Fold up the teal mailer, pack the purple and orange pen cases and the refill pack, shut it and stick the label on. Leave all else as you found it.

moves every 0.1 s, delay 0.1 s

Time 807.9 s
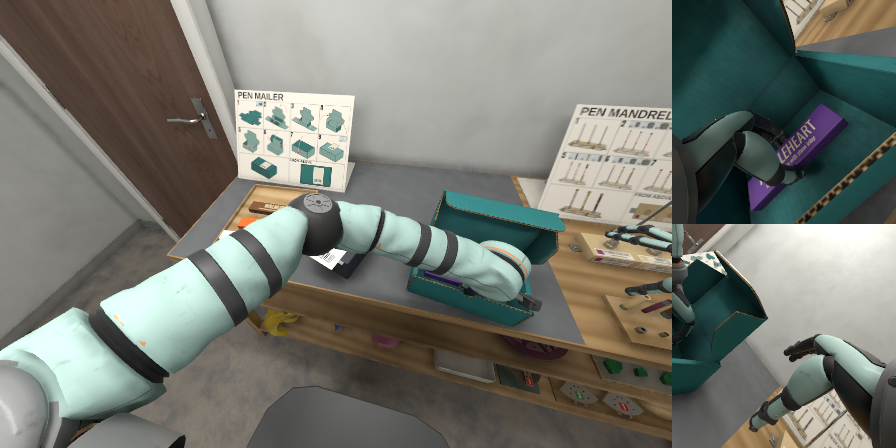C548 R623590301489581557485442580080t513490603i518589604m504589605e600618219 L572625314500600500459500409033t513484605i518438605m504438605e490562303

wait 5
Lt500493499i500504499m500503499
Lt499500500i500501500m500501500
Lt500501500i500499500m500499500
Lt500501500i500498500m500498500
Lt500501500i500497500m500497500
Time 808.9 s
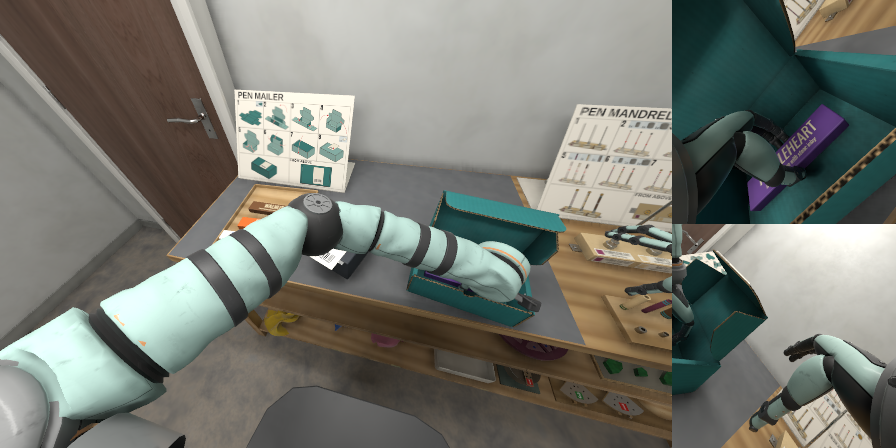C548 R623590301489581557485442580080t513490603i518589604m504589606e600618219 L572625314500600500459500409036t513486605i518437605m504438606e490562303

Lt500502500i500497500m500497500
Lt500504500i500496500m500495500
hold
Lt500502500m500498500
hold
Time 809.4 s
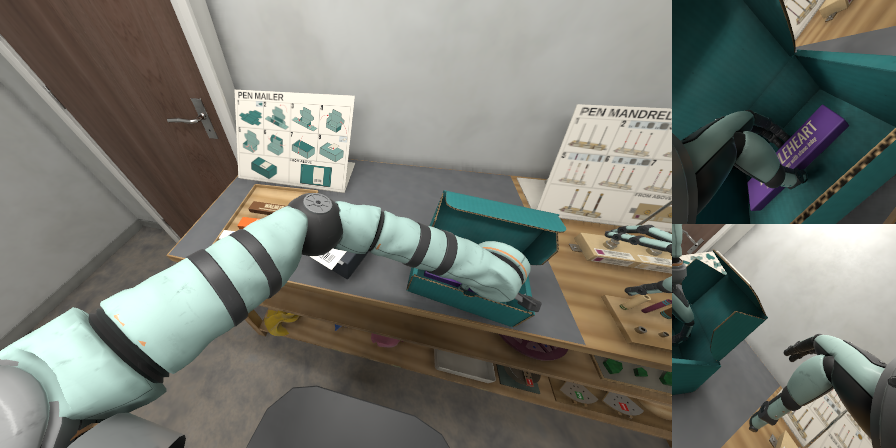C548 R623590301489581557485442580080t513490603i518589604m504589605e600618219 L572625314500600500459500409045t513489605i518433605m504432606e490562303

L498492498
L498482497
L497474496
L495469494500499500500
L494466493500498500500e498477503
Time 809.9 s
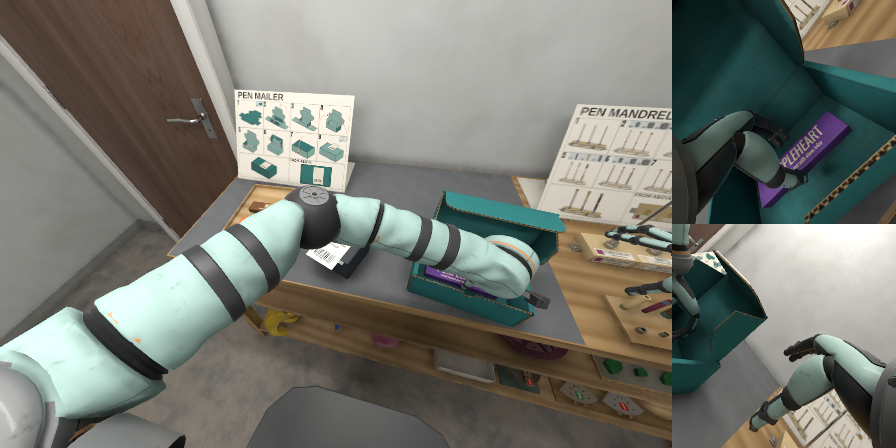C548 R623590301489581557485442580080t513490603i518589604m504589605e600618219 L572619313500600500459500409046t513490605i518432605m504431606e489559304

L494465492
L486470485500499500500
L471478473
L458486476
L449492495
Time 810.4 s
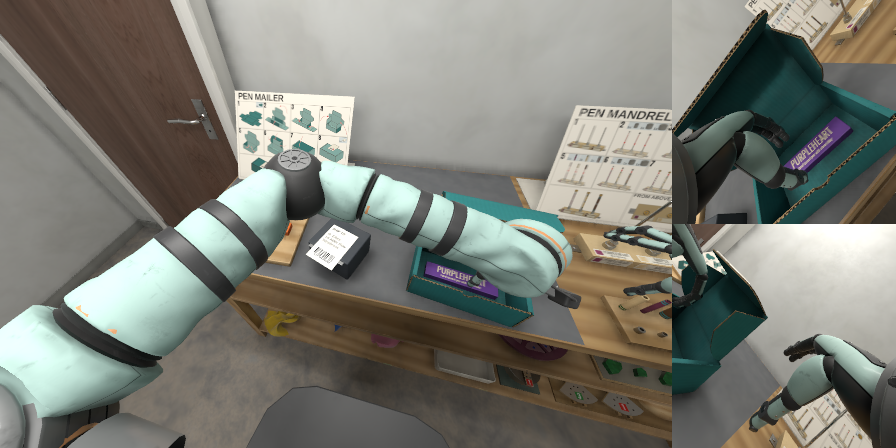C548 R623590302489581557485442580080t513490603i518589604m504589605e599618219 L565603306501600501461501408046t513490605i518432605m504431606e484547308

L446496512
L447497523
L449497528
L451497531
L451497532
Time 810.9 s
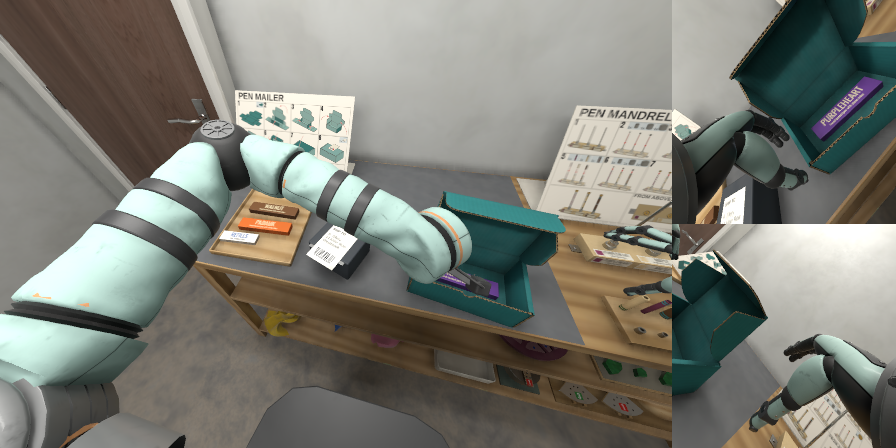C548 R623590302489581557485442580080t513490603i518589604m504589605e600618219 L537601312501600501461501408046t513490605i518432605m504431606e459542317

L451497532500499501500
L450497531500498501500
L449498529500497501500
L448500526500496501500
L448501525500495501500
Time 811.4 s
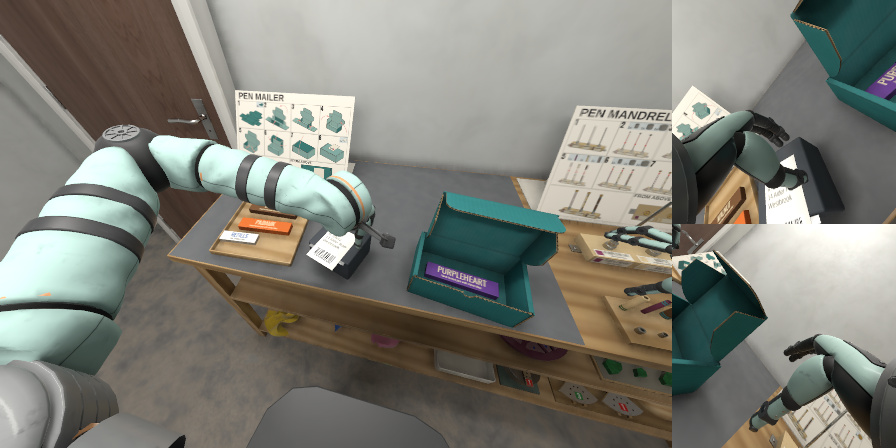C548 R623590301489581557485442580080t513490603i518589604m504589605e600618219 L510600330500600500463501407046t513490605i518432605m504431606e427543317

L448500525500495500500
L448500525500495500500
L447501524500495501500
L448500524500495501500
L448500525500495500500
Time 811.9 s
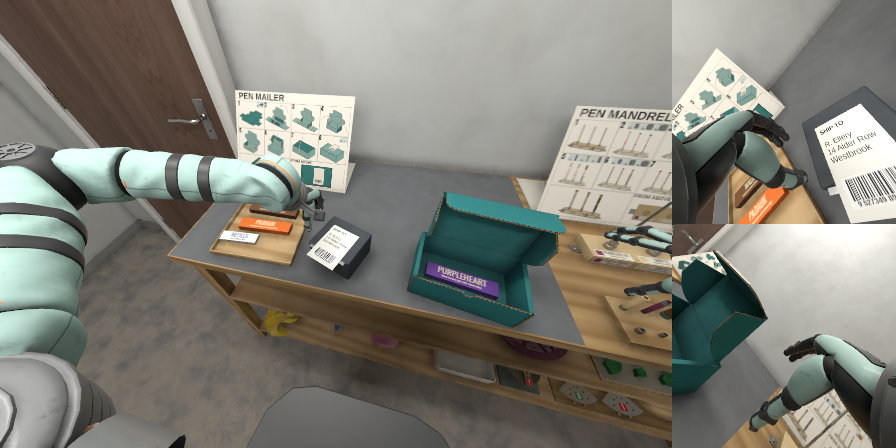C548 R623590302489581557485442580080t513490603i518589604m504589606e600618219 L481601344500600500471500404046t513490605i518432605m504431606e402543305

L448503524500495500500
L448506523500495500500
L450511523500496500500
L458518519501497500500
L470526513
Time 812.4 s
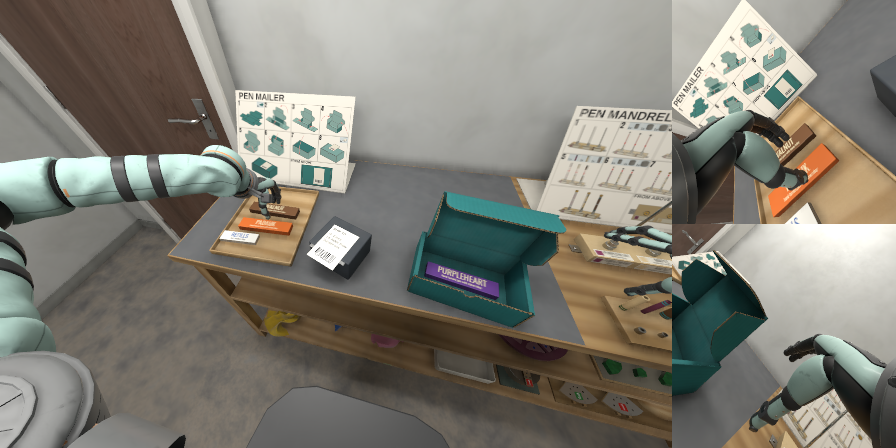C548 R623590302489581557485442580080t513490603i518589604m504589606e600618219 L453605358500600499480499402046t513490605i518432605m504431606e389542293

L483523507500499501500
L493510502
L499501499
hold
hold
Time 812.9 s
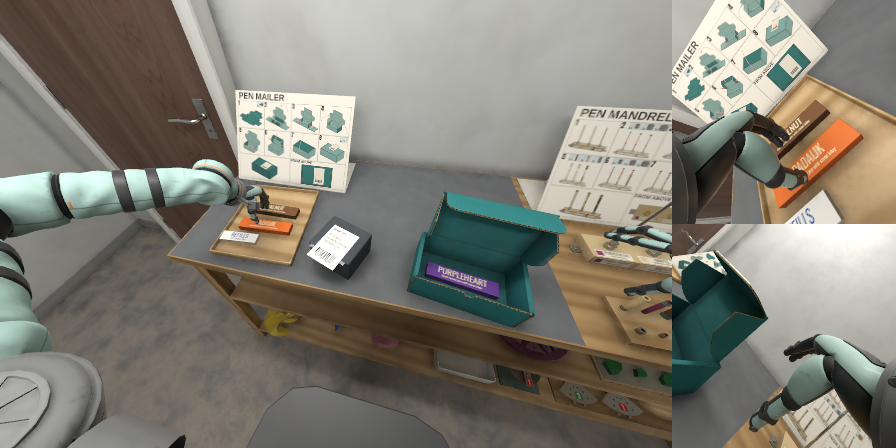C548 R623590302489581557485442580080t513490603i518589604m504589605e600618219 L444614362500600500482499402046t513490605i518432605m504431606e387545291

hold
hold
L501499499
hold
L501498499
hold
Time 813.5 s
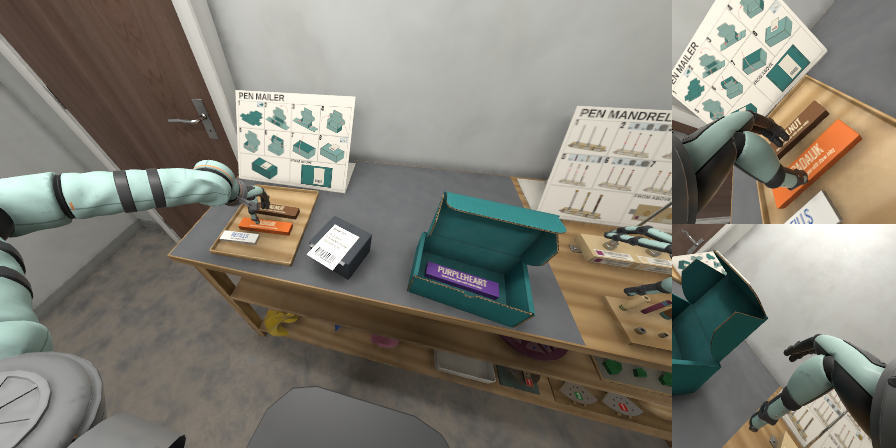C548 R623590302489581557485442580080t513490603i518589604m504589605e600618219 L444614362500600500482500402046t513490605i518432605m504431606e387545292

hold
L500509499
L500519500
L500519500
L501515499e503506504
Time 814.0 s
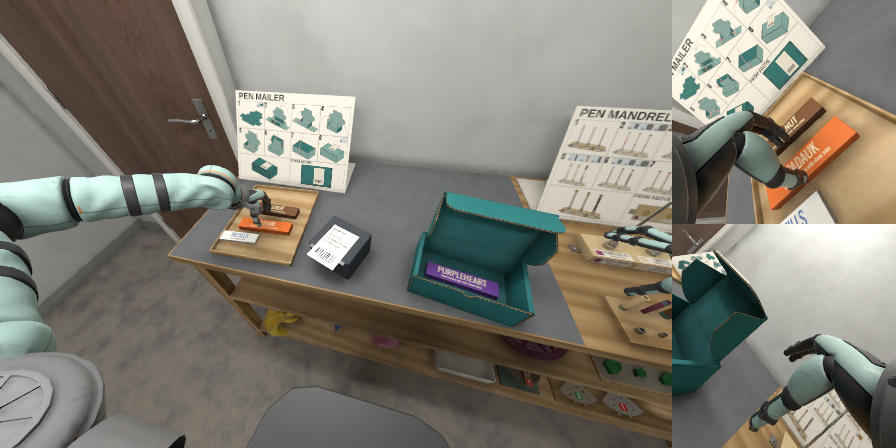C548 R623590302489581557485442580080t513490603i518589604m504589606e600618219 L444618362500600500482500402046t513490605i518432605m504431606e388548293

L500513498e503505504
L500510498
L500505499
hold
hold
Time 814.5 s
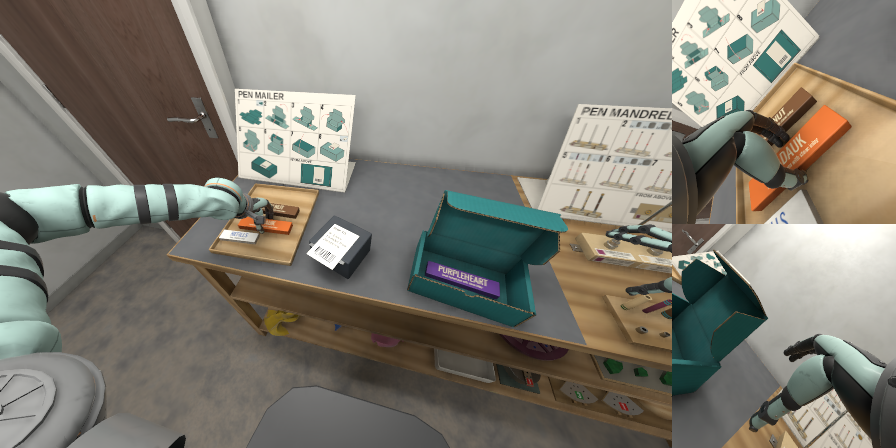C549 R623589301489581557485442580080t513490603i518589604m504589605e601618219 L445624361500600500482500402046t513490605i518432605m504431606e389550294

hold
Lt500495500i500505501m500505500
hold
Lt500495500i500505500m500506500
Lt500495500i500507500m500506500
Lt500500499i500507500m500506500
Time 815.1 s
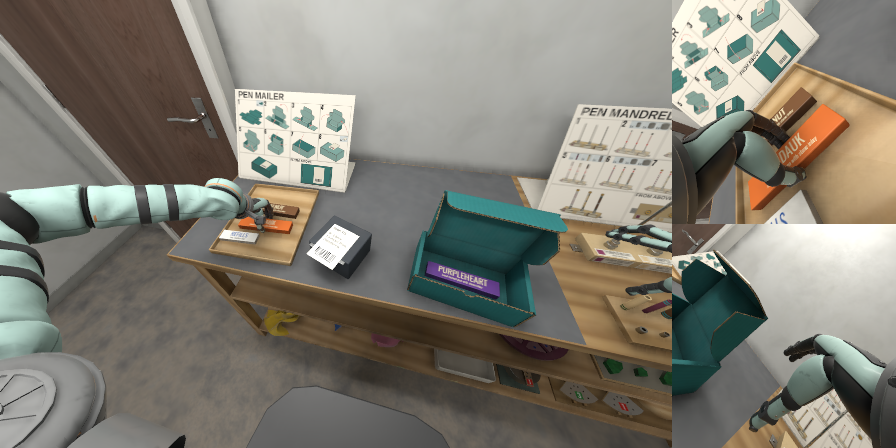C548 R623589301489581557485442580080t513490603i518589604m504589606e601618219 L445625362500600500482500402036t513486605i518437606m504437606e389550294

Lt500497499i500503499m500501499
Lt500490499i500504499m500501499
Lt501483497i499506498m500502498
L500492499i499507498
L500480499t501485497i499510498m500506499
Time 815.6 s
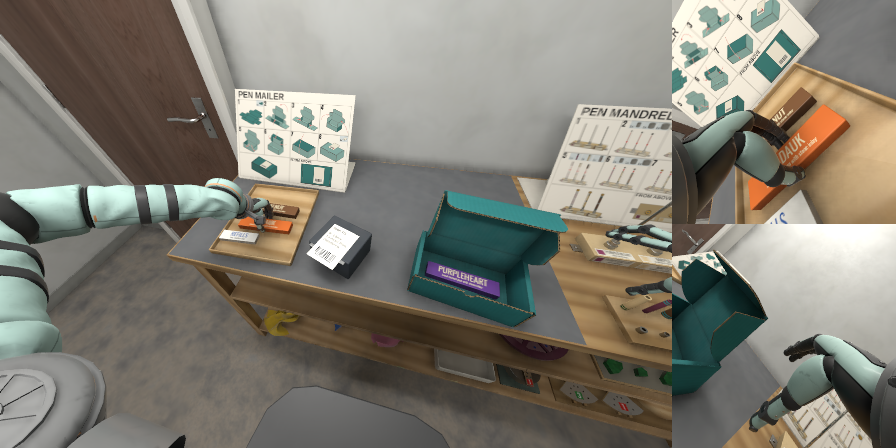C548 R623589301489581557485442580080t513490603i518589604m504589606e601618219 L445624361500600500482500402034t513484604i518439605m504438605e389550294

L502467498
L505455496500501500500
L515454491500503500500i500510498
L529460485500504500500
L541472480500504500500
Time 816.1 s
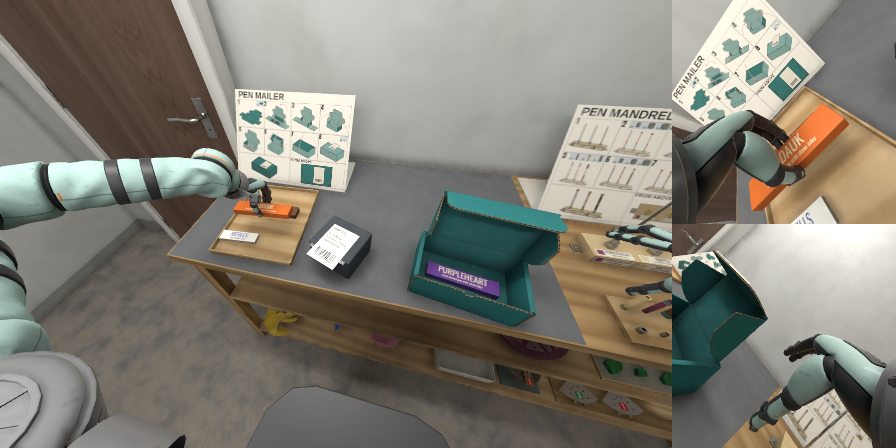C548 R623589301489581557484442580080t513490603i518589604m504589605e601618219 L450605359500600500479500402033t513484604i517439606m503438606e387542291

L548486476500504500500
L551495475500504500500e523501523
L551497475500504500500
L551498474500504500500
L551499474500504499500
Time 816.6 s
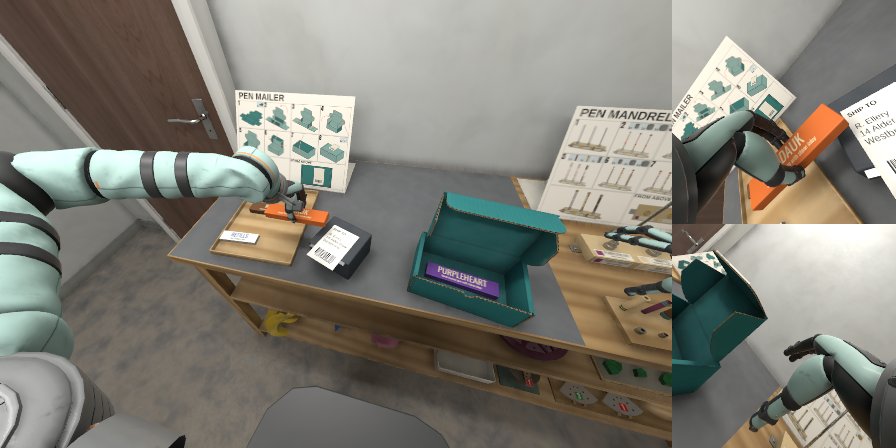C548 R623590302489581557485442580080t513490603i518589604m504589606e600618219 L477600346499600500472500404033t513484604i518439606m503438606e397542301

L551498474499504499500
L550497474499504500500
L550498474500505500500
L550498474500505499500
L549499473500503499500
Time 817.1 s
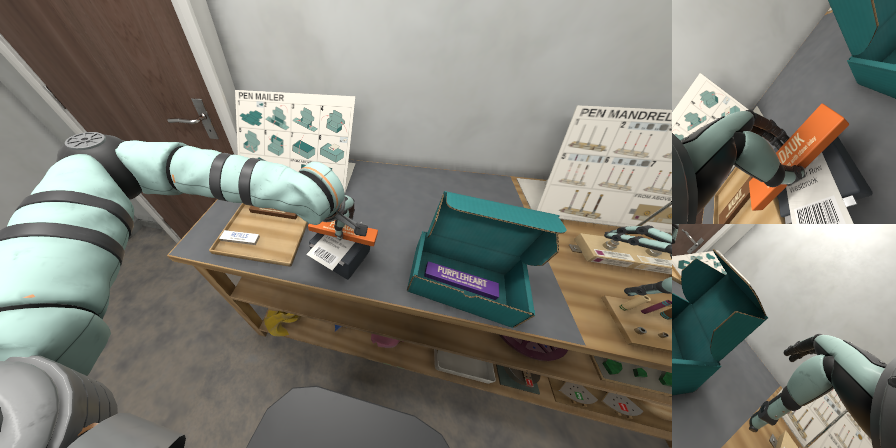C548 R623590301489581557485442580080t513490603i518589604m504589605e600618219 L505600332499600500464500407033t513484604i518439606m503438606e420544314

L548499471500502499500
L547499469500502499500
L546501467
L545502467
L546501469
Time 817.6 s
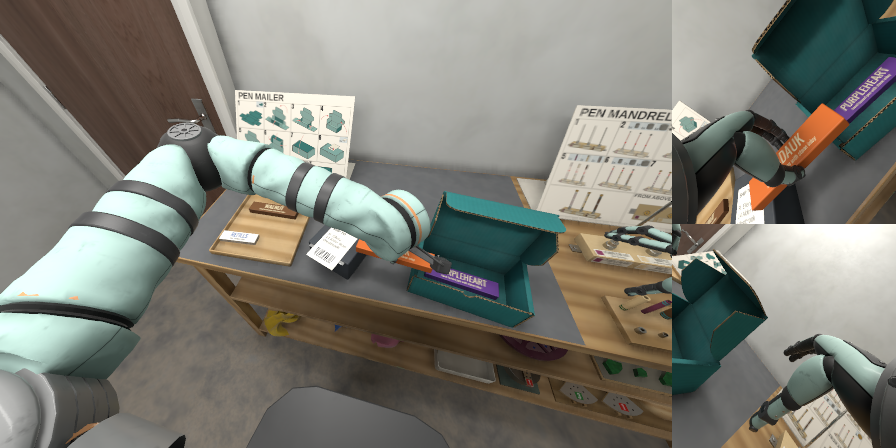C548 R623590301489581557485442580080t513490603i518589604m504589605e600618219 L532601316500600500461500408033t513484604i518439606m503438606e450544319

L548501474
L551501481
L551500486
L549500488
L535500492
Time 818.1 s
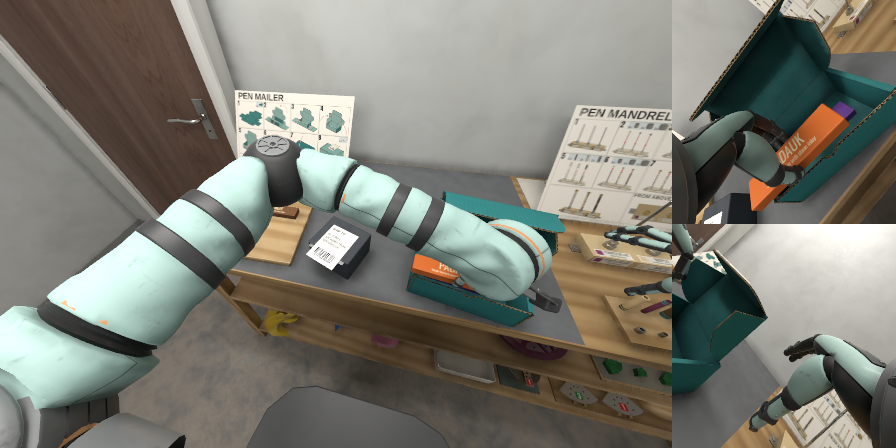C548 R623590302489581557485442580080t513490603i518589604m504589606e600618219 L560602305499600499461499408033t513484604i518439606m503438606e479545311

L515499497
hold
hold
hold
hold
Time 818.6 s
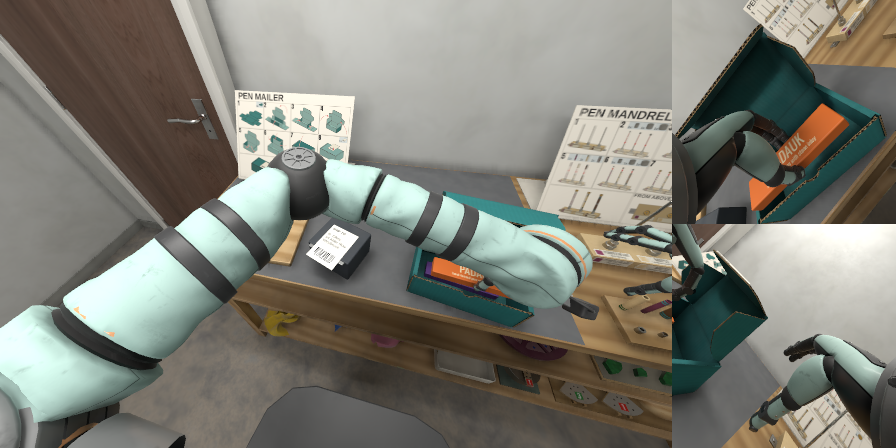C548 R623590302489581557485442580080t513490603i518589604m504589605e600618219 L567603303500600500461500408033t513484604i518439606m503438606e488547306

L499498499
L498498499
hold
L498498500
hold
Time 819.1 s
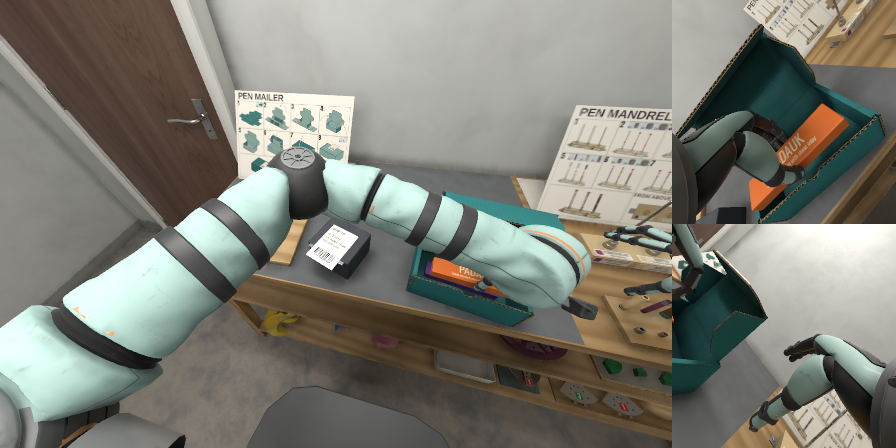C548 R623590302489581557485442580080t513490603i518589604m504589606e600618219 L567603303500600500461500408033t513484604i518439606m503438606e487547306

hold
L506504513
L512512526501501501500
L510521523
L506527515500501499500
L502526508
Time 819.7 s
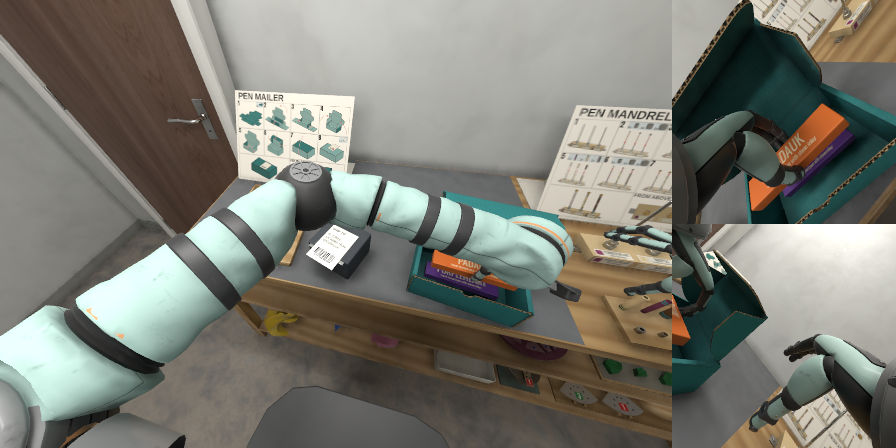C548 R623590302489581557485442580080t513490603i518589604m504589605e600618219 L571609312499600500460500408033t513484604i518439606m503438606e489552305

L500521504
L499516501
L499512499
hold
L499500499
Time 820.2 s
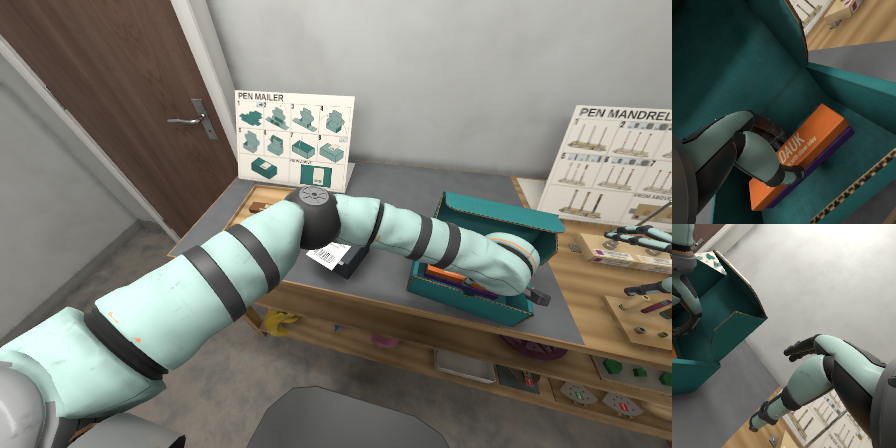C548 R623590301489581557485442580080t513490603i518589604m504589606e600618219 L572621314500600500460500408033t513484604i518439606m503438606e490560304

hold
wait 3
Lt500493499i500505499m500503499
Lt499500500i500501500m500501500
Lt500501500i500499500m500499500
Lt500501500i500498500m500498500
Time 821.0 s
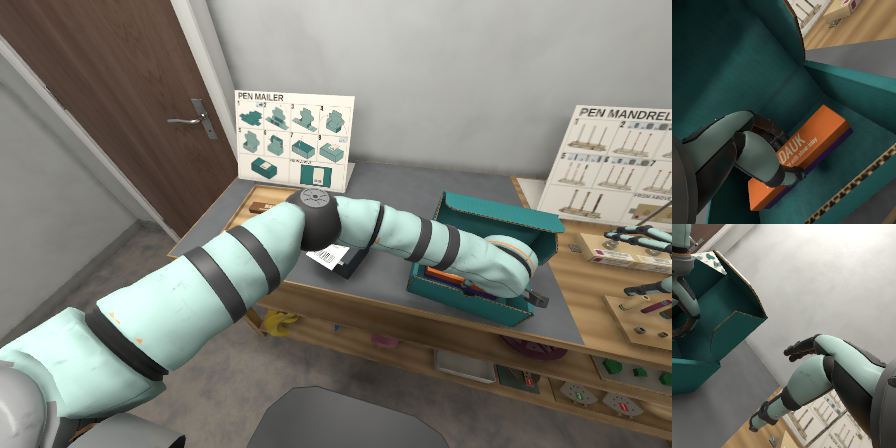C548 R623590302489581557485442580080t513490603i518589604m504589605e600618219 L572621314500600500460500409035t512486604i518438606m503438606e490560303

Lt500501500i500497500m500497500
Lt500502500i500497500m500497500
Lt500504500i500495500m500495500
hold
Lt500501500
hold
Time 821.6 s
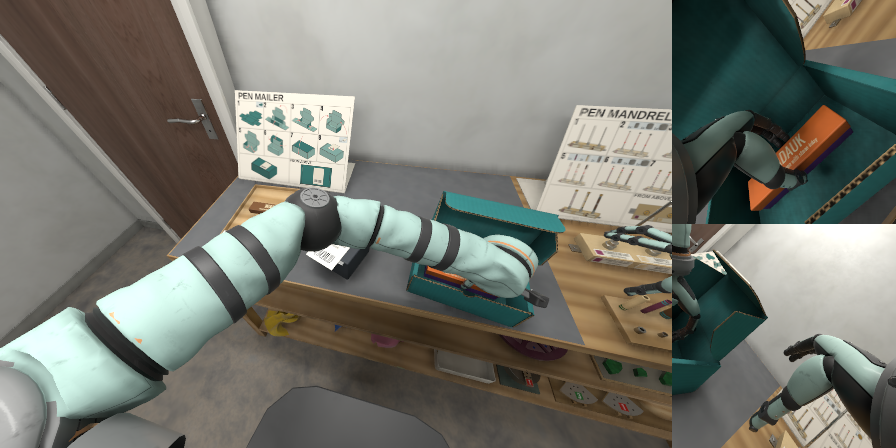C548 R623590302489581557485442580080t513490603i518589604m504589606e600618219 L572621314500600500460500408046t512490604i518432606m503432606e490560303

L498493499
L498483498
L497476496
L495474494
L494475492500499500500
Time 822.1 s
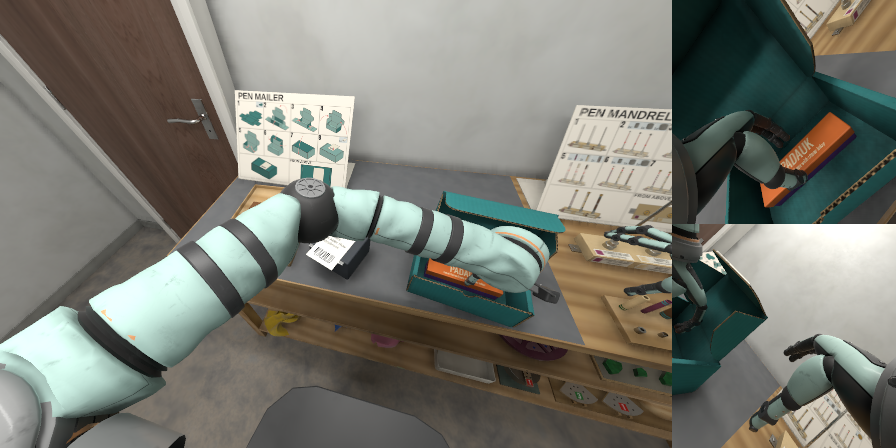C548 R623590302489581557485442580080t513490603i518589604m504589605e600618219 L572614313500600500460500409046t512489604i518432606m503431606e489557304

L494476492e501482501
L487478485500499501500
L472481473
L458486476500500500500
L449492494
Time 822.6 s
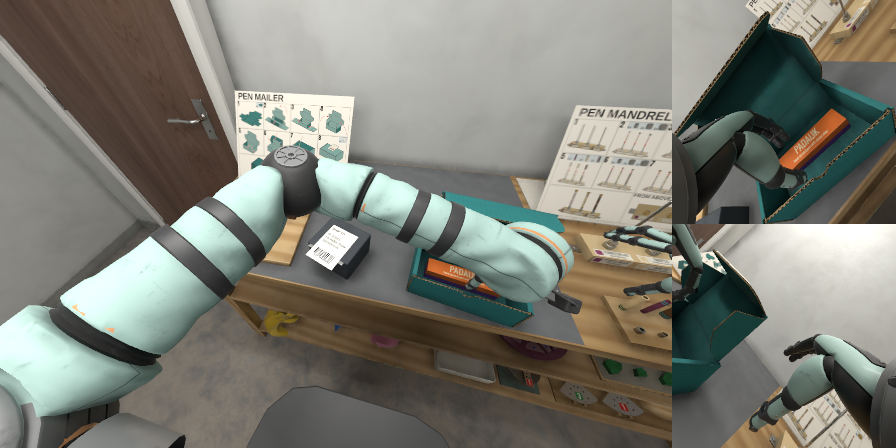C548 R623590302488581557485442580080t513490603i518589604m504589606e599618219 L562603304500600501461501408046t512489604i518432606m503431606e485547308

L446496512
L446497523
L449497528
L451497531
L451497532
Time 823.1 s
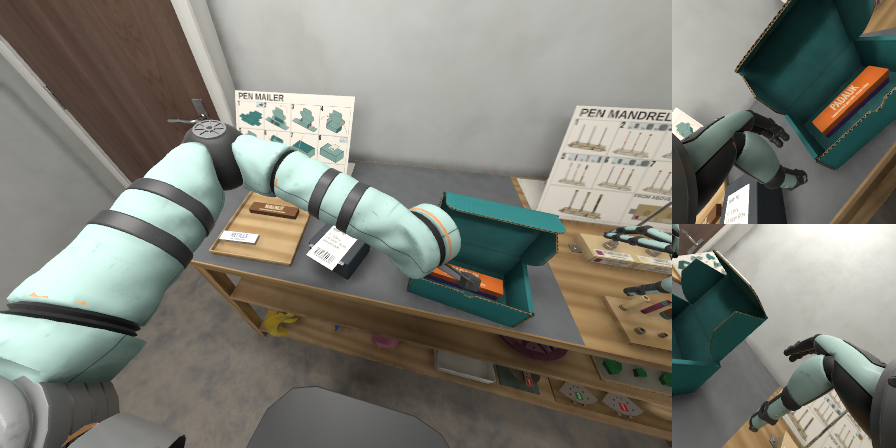C548 R623590302489581557485442580080t513490603i518589604m504589605e600618219 L535601314501600500461501408046t512489604i518432606m503431606e459543317

L450497531500499501500
L448497528500498501500
L447498523500497501500
L445500518500496501500
L444500516500496500500
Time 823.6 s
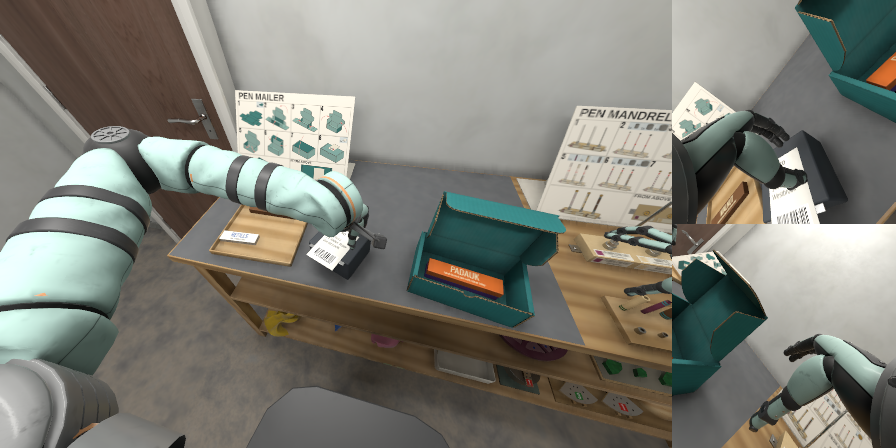C548 R623590301489581557485442580080t513490603i518589604m504589606e600618219 L507600329500600500464500407046t512489604i518432606m503431606e427543316

L444500514500496500500
L444500514500495501500
L444500514500495501500
L444500514500496501500
L444500515500496501500
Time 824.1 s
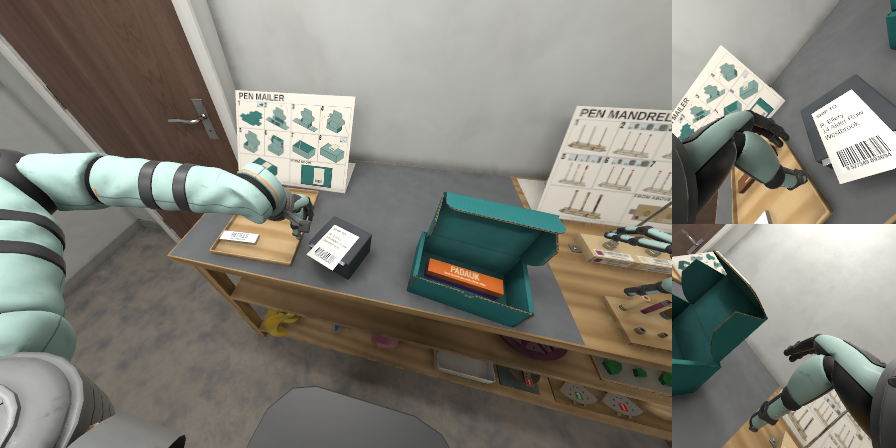C548 R623590302489581557485442580080t513490603i518589604m504589606e600618219 L476601337500600500471500404046t512489604i518432606m503431606e399542302

L445500515500495500500
L445501514499495500500
L445503514500496500500
L446506515500496500500
L447511515500496501500
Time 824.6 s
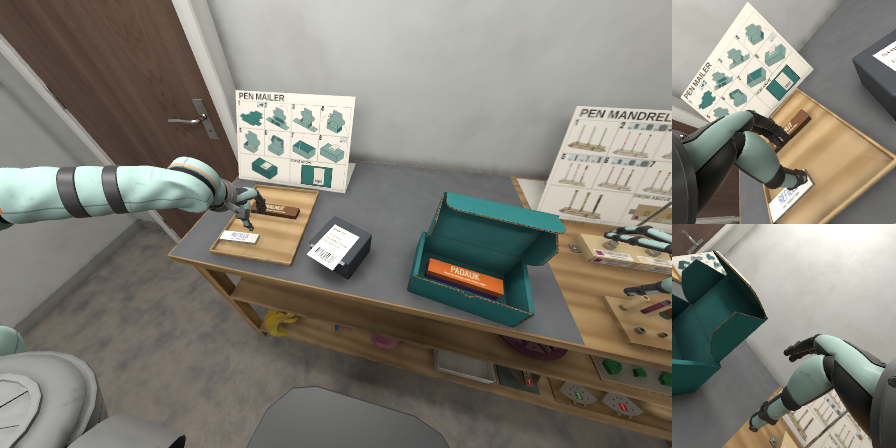C548 R623590302489581557485442580080t513490603i518589604m504589605e600618219 L445603346500600500479500402046t512489604i518432606m503431606e382537283

L455518513500497501500
L468526509
L482523505500499500500
L494511501
L499501499
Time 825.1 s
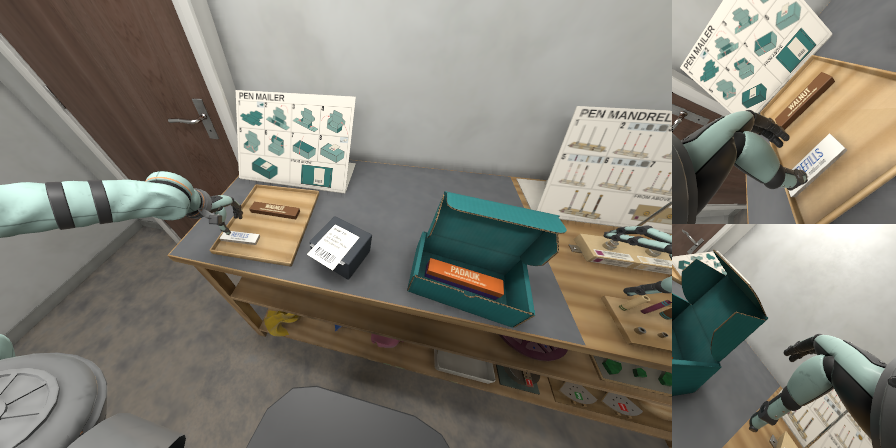C548 R624590302489581557485442580080t513490603i518589604m504589605e601618219 L427614352500600499483499402046t512489604i518432606m503431606e379538277

hold
hold
hold
hold
L501499499
hold
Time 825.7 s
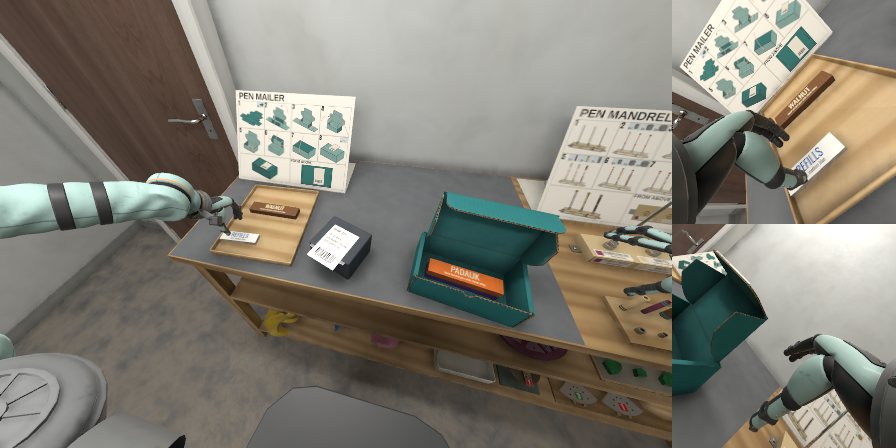C548 R624590302489581557485442580080t513490603i518589604m504589606e600618219 L427614352500600500483500401046t512489604i518432606m503431606e379538277

hold
hold
L501509499
L501519499
L501520499501499500500
L500516499
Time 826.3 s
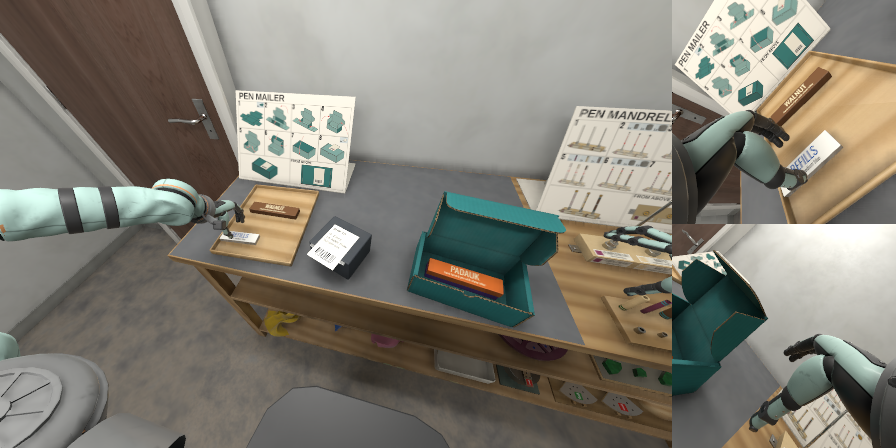C548 R623590302489581557485442580080t513490603i518589604m504589605e600618219 L427618352500600499483499402046t512489604i518432606m503431606e379540279

L500513499500500500500
L500510499
L500505498
hold
L500499499
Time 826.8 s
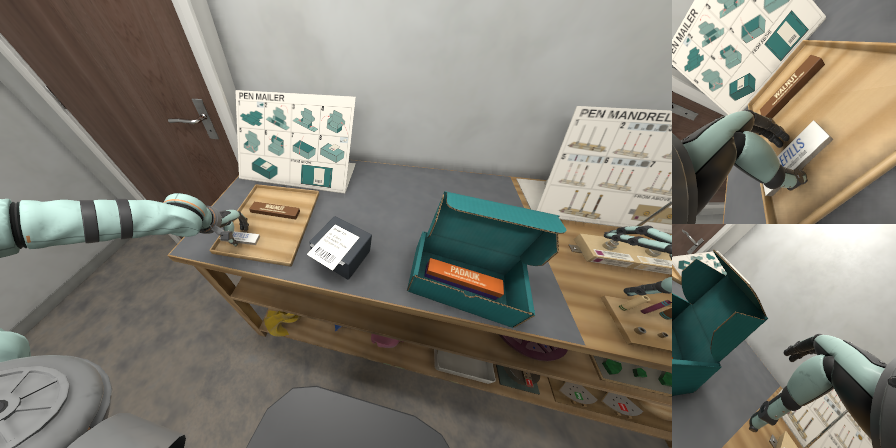C548 R623590302489581557485442580080t513490603i518589604m504589605e600618219 L427626352500600500483500401046t512489604i518432606m503431606e380544281

hold
Lt500497500i500503500m500504500
Lt500494500i500505500m500506500
Lm500506500
L500498499t500495500i500506500m500506500
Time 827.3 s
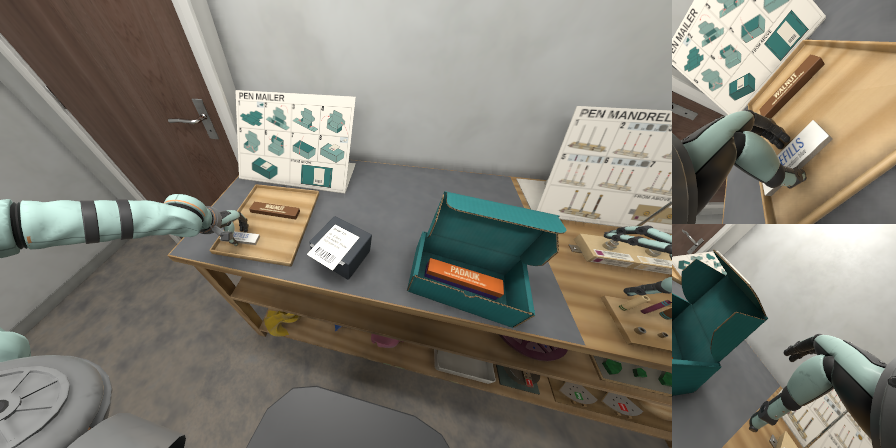C548 R623590302489581557485442580080t513490603i518589604m504589606e600618219 L427626352500600500484500401038t512486605i518435606m503436606e380544281

Lt500496500i500506500m500506500
Lt500496500i500506500m500506500
Lt500501500i500506500m500501499
Lt500498499i500502499m500502499
Lt501492499i500504499m500503499
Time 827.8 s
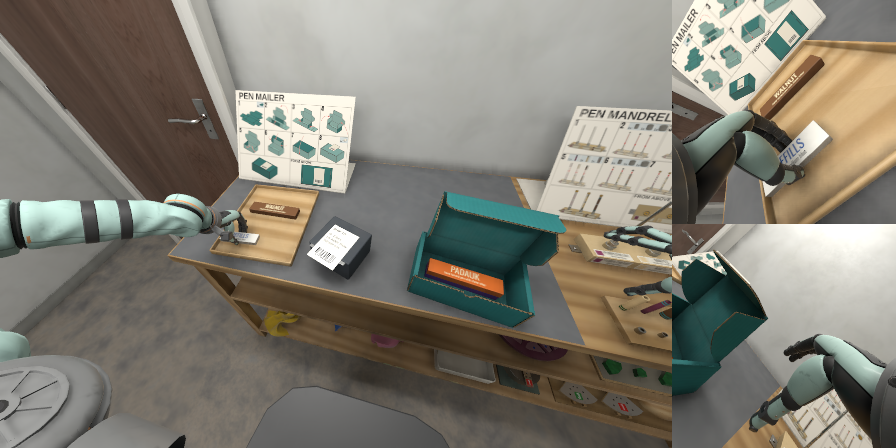C548 R623590302489581557485442580080t513490603i518589604m504589605e600618219 L427626352500600500484500401030t512484605i518442606m503441606e380544281

Lt501485497i500507498m500505499
L500496499t501485497i500508498m500505498
L500486499t501485497i499509498m500506498
L501473499m500507498
L504461498500501500500
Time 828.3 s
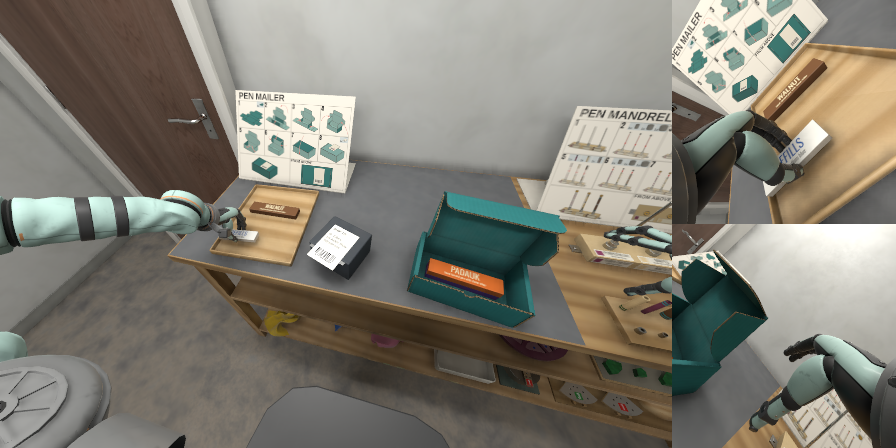C548 R624590302489581557485442580080t513490603i518589604m504589606e600618219 L428622351500600500484500401027t513482604i518442605m503442605e380543280

L510454497
L524457493500503500500
L538465489500504500500e507491508
L548479487500504500500e511499519
L553491485500504500500
